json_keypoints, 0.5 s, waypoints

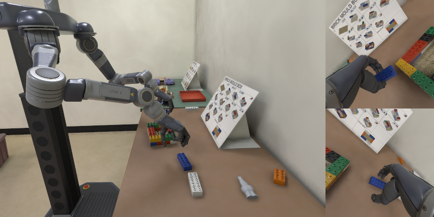R 573 -269 77, 0 0 -100, 99 12 0, 58, tips 15 10 124, 23 83 125, 6 83 125, -10 41 66, -21 39 59. L 534 104 82, 0 0 -100, -100 7 0, 27, tips 15 -25 124, 24 -67 125, 6 -67 125, -10 -43 56, -22 -42 50. Base. Camera 553 -962 465, -3 95 -32, 100 2 -3
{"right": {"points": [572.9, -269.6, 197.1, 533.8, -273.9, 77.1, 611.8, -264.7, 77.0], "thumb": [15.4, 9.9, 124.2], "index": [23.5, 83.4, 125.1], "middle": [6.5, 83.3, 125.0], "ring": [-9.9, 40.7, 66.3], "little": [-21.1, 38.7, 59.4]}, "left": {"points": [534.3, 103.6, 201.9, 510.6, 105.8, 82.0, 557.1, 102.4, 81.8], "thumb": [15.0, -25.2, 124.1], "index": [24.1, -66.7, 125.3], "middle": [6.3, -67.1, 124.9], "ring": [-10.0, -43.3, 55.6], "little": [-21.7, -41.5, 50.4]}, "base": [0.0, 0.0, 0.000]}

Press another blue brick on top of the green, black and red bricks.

{"right": {"points": [623.4, -392.9, 189.5, 584.4, -395.3, 69.4, 662.9, -389.9, 69.5], "thumb": [15.4, 9.7, 124.2], "index": [23.5, 83.6, 125.1], "middle": [6.4, 83.4, 124.9], "ring": [-10.0, 40.7, 65.8], "little": [-20.8, 38.6, 59.4]}, "left": {"points": [559.3, -46.3, 204.8, 544.3, -47.8, 84.7, 574.9, -44.5, 84.8], "thumb": [16.6, -41.2, 120.2], "index": [22.9, -58.4, 122.8], "middle": [6.0, -60.6, 122.8], "ring": [-10.3, -42.7, 55.8], "little": [-21.3, -41.5, 50.4]}, "base": [0.0, -0.1, 0.000]}
